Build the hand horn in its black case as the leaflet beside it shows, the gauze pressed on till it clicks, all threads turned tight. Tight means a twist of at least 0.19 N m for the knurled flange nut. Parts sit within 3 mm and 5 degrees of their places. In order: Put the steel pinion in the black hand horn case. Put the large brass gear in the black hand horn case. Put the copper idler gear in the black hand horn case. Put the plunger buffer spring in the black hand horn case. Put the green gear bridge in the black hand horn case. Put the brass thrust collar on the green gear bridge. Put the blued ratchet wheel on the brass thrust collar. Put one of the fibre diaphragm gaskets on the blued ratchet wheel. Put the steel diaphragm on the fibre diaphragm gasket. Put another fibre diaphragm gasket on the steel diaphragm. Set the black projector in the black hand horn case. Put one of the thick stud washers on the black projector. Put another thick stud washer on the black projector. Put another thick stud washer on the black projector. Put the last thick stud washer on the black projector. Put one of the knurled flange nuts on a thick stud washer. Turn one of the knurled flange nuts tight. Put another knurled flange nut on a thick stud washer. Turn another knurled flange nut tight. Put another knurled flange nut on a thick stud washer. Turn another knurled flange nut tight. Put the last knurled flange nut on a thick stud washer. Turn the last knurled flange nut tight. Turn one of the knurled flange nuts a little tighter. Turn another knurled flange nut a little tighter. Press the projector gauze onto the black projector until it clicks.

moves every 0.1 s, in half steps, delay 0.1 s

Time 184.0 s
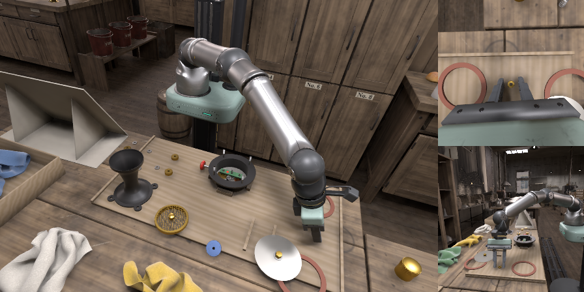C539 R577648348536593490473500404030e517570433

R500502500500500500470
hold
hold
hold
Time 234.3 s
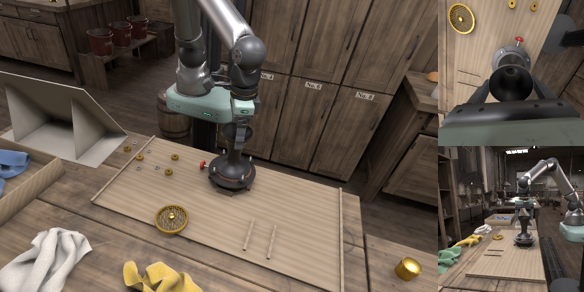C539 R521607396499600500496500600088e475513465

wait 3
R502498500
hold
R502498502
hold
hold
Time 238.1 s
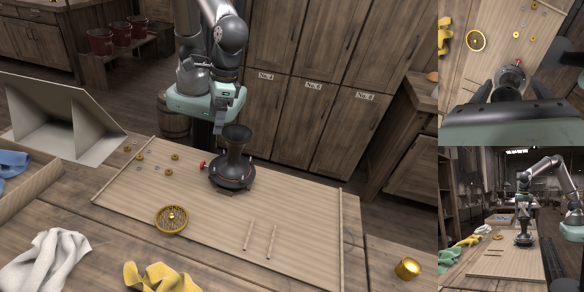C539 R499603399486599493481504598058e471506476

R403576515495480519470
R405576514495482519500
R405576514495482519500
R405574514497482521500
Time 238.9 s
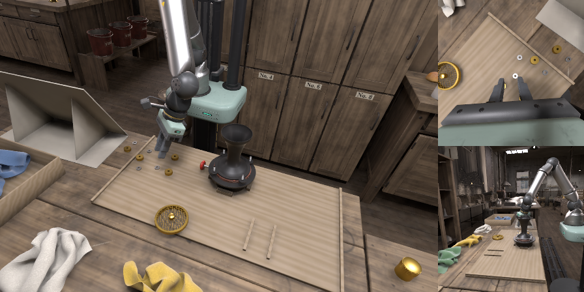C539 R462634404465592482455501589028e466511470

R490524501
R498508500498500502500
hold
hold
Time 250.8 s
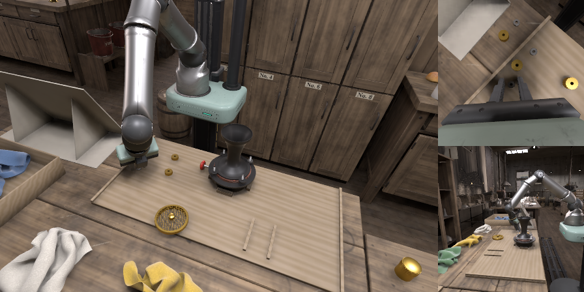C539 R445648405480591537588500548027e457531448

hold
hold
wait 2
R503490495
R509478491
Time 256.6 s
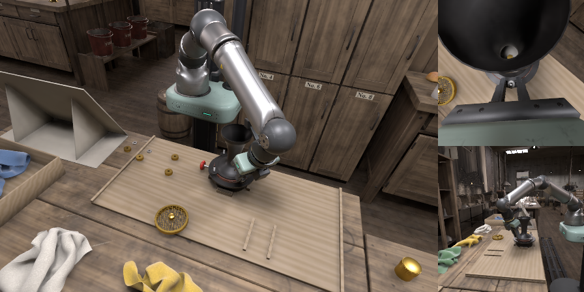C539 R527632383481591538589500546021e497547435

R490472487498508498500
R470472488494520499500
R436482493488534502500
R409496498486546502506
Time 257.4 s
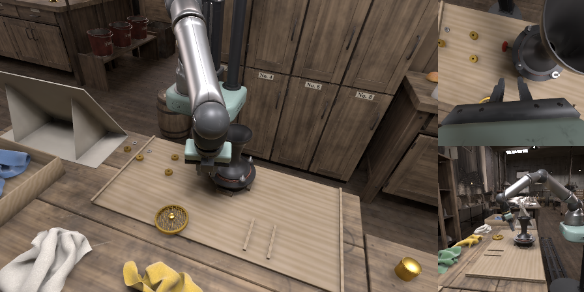C539 R494629381501596529599503487027e477533443

R394512520493560497500
R403512539495562495500
R417510565497562494500
R430510587501560492500
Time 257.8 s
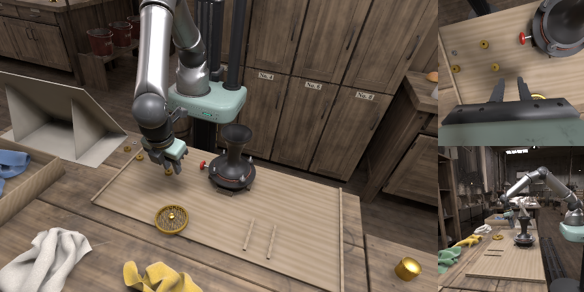C539 R472632390517596521582498442027e464524453

R440510598503560491500
R440512600507560491500
R442512602508560489500
R446514595510556488500
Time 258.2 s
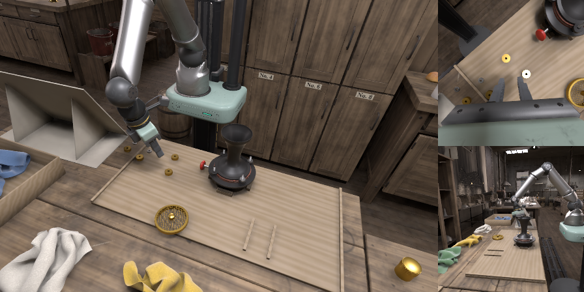C539 R461634410530594514552496414027e458517463

R453522580510546488500
R466528558509532491500
R480526531505518495500
R494518513
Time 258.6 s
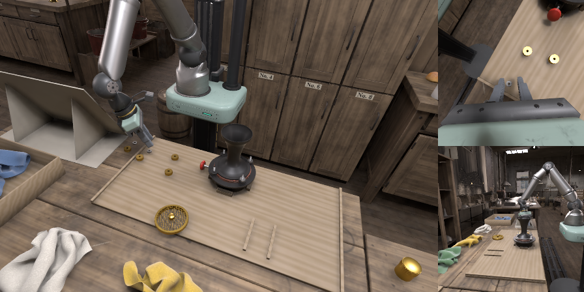C539 R451639426541591508521499402027e450515471

R499510504
hold
hold
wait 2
R500506498
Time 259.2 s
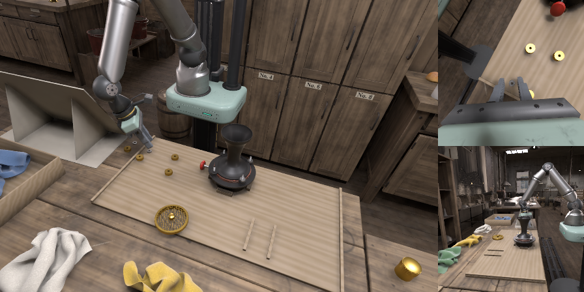C539 R451641426541591509521500402027e450515470

R500514498
R502526500
R502532500
R500526500
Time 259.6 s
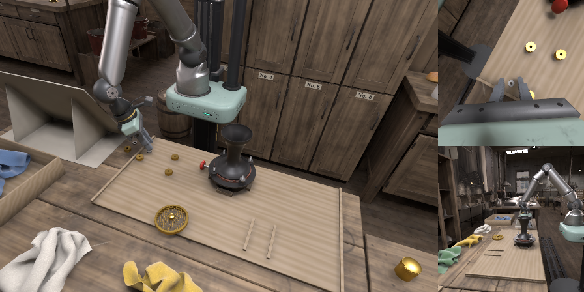C539 R451645426541591509521500402027e448518467

R500518500500502500500
hold
hold
R500500500500500500472
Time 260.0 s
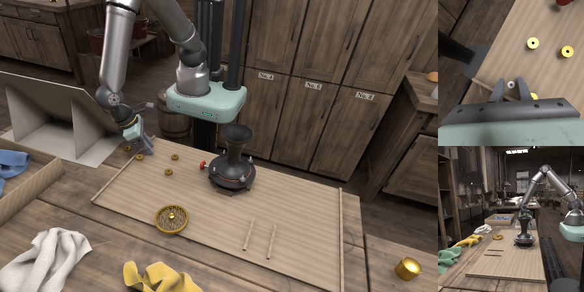C539 R451648426542591508521500402027e447519466

hold
hold
hold
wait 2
R504490497
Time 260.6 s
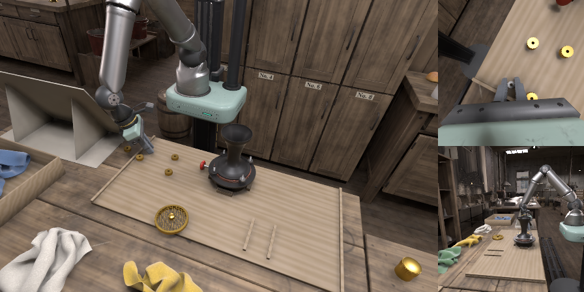C539 R451648426542591509521500402015e447519466

R511478492500498500500
R530466481500494500500
R552460468500492500500
R574460453500492502500
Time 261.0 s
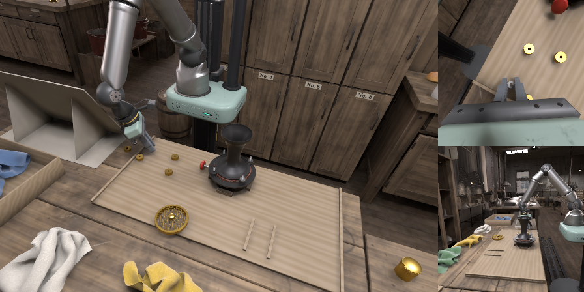C539 R455644424541591509523500403015e450517467

R589464444500490500500
R596464439500488500500
R596464441500486500500
R596466441500486500500
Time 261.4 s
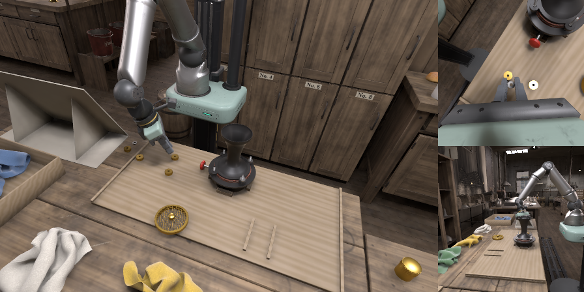C539 R476634410539591513532500405015e463515464

R594466439500488498500
R594466439500488498500
R593470444500488498500e530518471
R578482452500490500500e524522470
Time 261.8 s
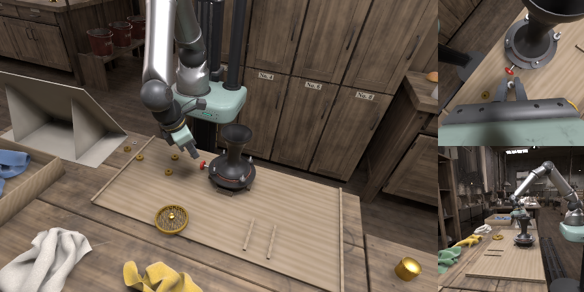C539 R497626397538591518541500409015e471519457

R557498463500494500500
R535510479498496498500
R515514492
R504510497
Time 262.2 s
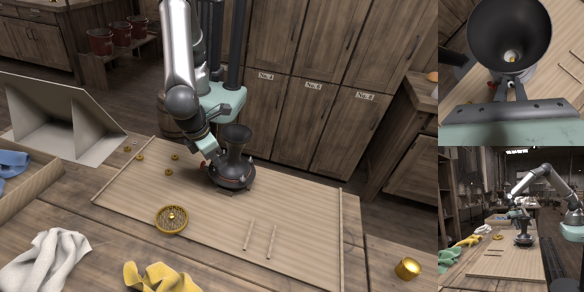C539 R508626390538591519545500411015e474522453

R500504498500500500500
R500500500
hold
hold
hold
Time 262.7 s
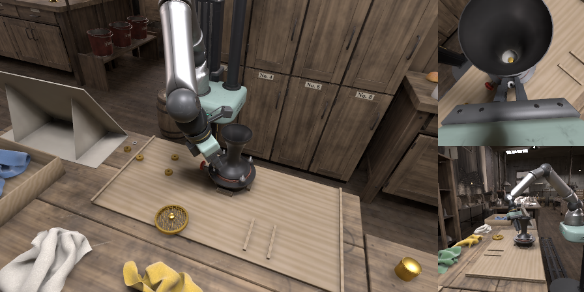C539 R508627390538591519545500411015e474523453

R498502500
R498506500
R500508500
R500510500
R500510500
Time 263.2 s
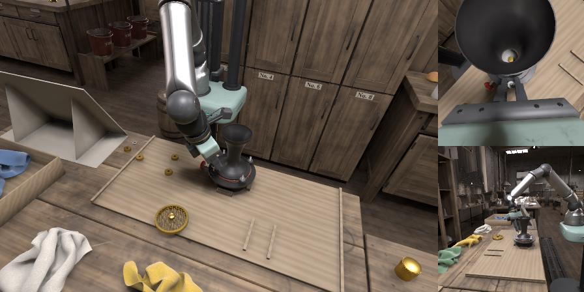C539 R508628390538591519545500411015e474523452

R500510500
R500510500
R500510500
R500508500
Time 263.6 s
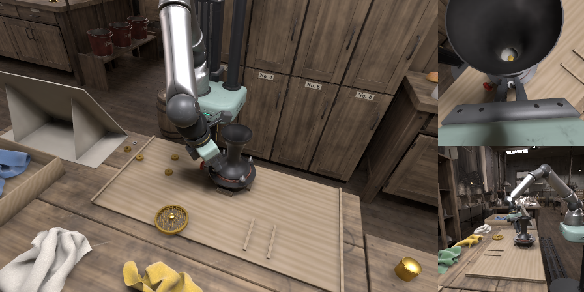C539 R508631390538591519545500411015e474524451

R500508500
R500510500
R500510500
R500506500
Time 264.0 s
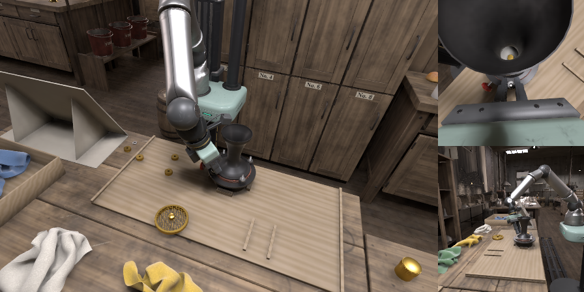C539 R508633390538591519545500411015e473525450

hold
hold
R500504500500500500510
R500504500500500500506
hold
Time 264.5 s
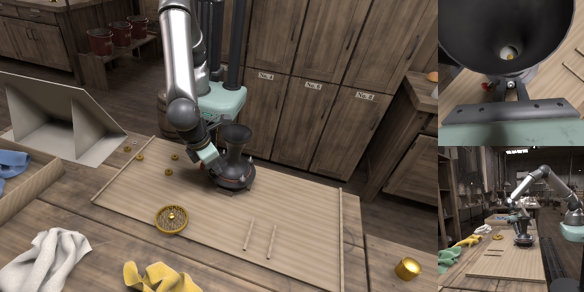C539 R508633390538591519545500411025e473525450

R500498500
R498494498
R495486497
R486478498498496500500
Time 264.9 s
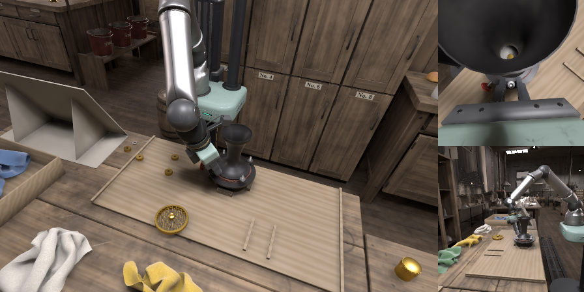C539 R508633390538591519545500411021e473525450

R474470502496490503500
R460474514492478503500
R444486531487460506500
R428498543481442509500
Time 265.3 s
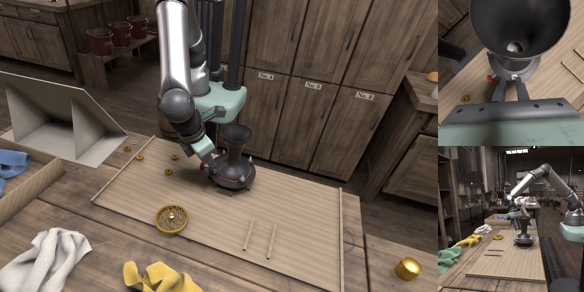C539 R501627392533592519557497418021e471521455

R419508555481432511500
R414514559484426513507
R412516562486422512500
R412516562490422514500
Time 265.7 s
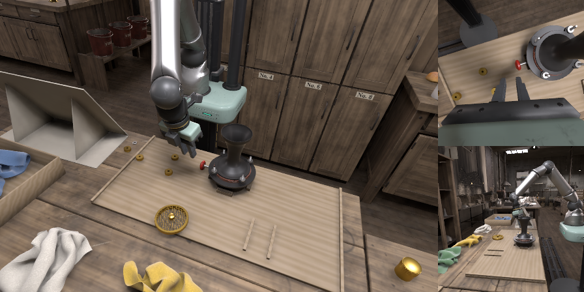C539 R482629404515597519591494459028e467514464

R412514560494422513500
R412514560500422512500
R412514562504422514500
R414514561506422515500
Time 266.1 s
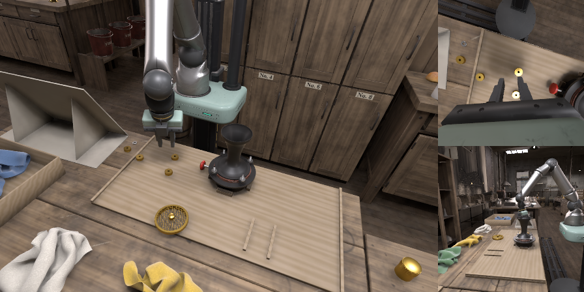C539 R465632416497598518599500511028e465511470

R412516562510422515500
R412516560514424514500
R414516559518426513500
R423518554520434513500
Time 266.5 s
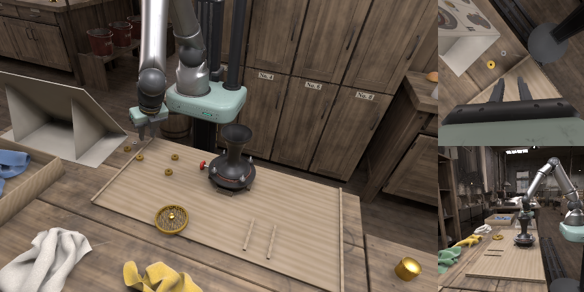C539 R446636430477596518575506566028e463508475

R438524544518448509500
R458528529513464506500
R480524513507482505500
R493518505
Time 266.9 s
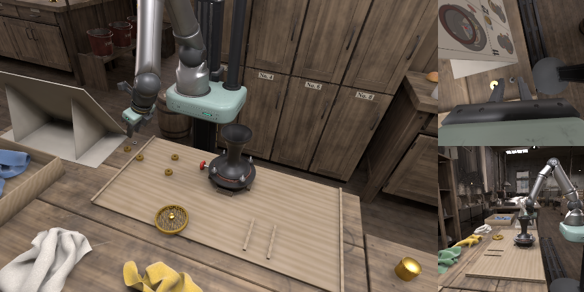C539 R431642440462591517541500591028e460510474

hold
R500500500500500500500
hold
hold
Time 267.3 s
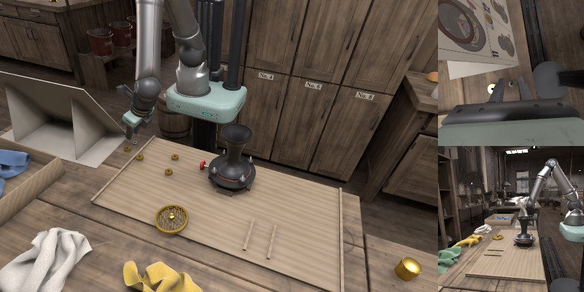C539 R431643440461591517540499592028e460510473

hold
R500508500
R500516498
R502524498
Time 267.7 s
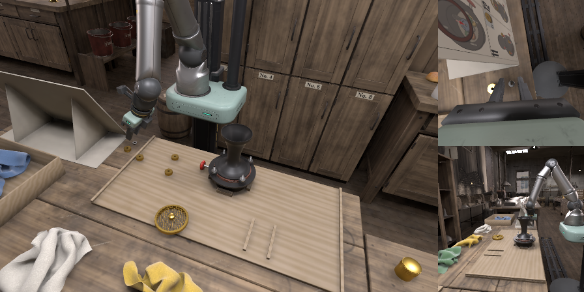C539 R431645440462591517540500592028e460511471

R502530500
R502526500
R500518500
R500510500
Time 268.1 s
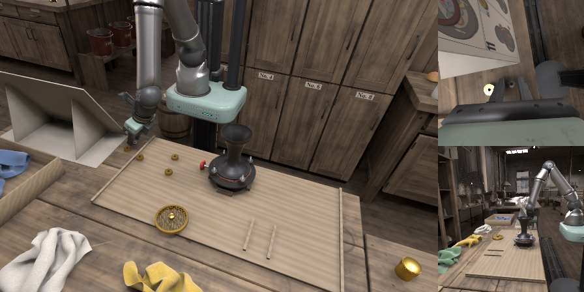C539 R431650440462591517540499592028e459514467

hold
hold
R500500500500500500472
hold
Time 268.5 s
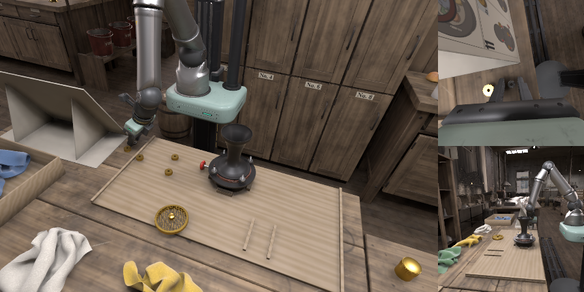C539 R431650440461591517540500592015e459515466

hold
hold
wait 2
R500488500
R502472498500498500500
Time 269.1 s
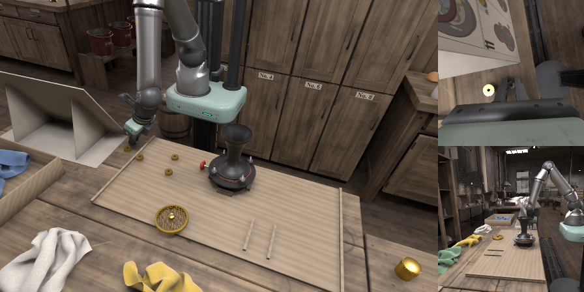C539 R431650440461591517540499592015e459515466

R515458494501488496500
R534450487502476490500
R561454477504456483500
R584464467503438479500
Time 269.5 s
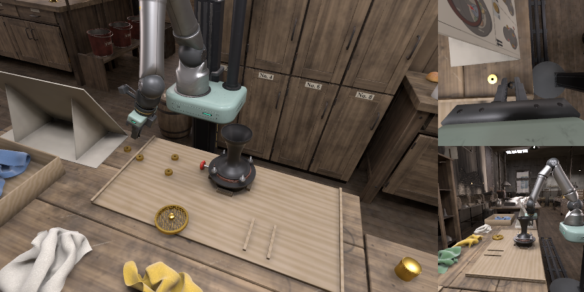C539 R439640437465593511520496598015e462508477

R599472461503428479500
R607476460501422480500
R609478457497420482500
R609478457496418486500
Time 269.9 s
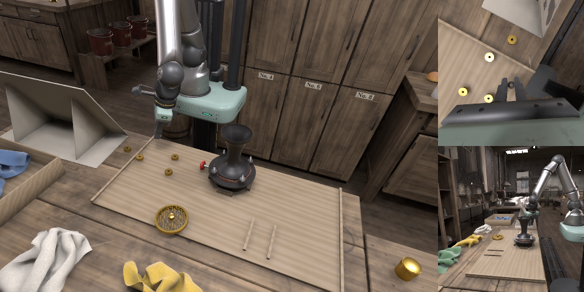C539 R462634428477597495462496593015e466504484

R609476457493418491500e504494514
R609476457491418491500e501496508
R609476457487418496500e507498503
R609478457484418500500
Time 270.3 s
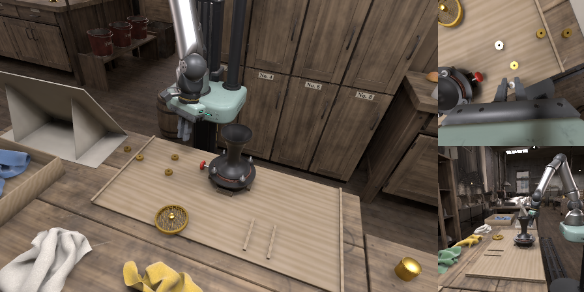C539 R486628419491597478415504552014e468503486

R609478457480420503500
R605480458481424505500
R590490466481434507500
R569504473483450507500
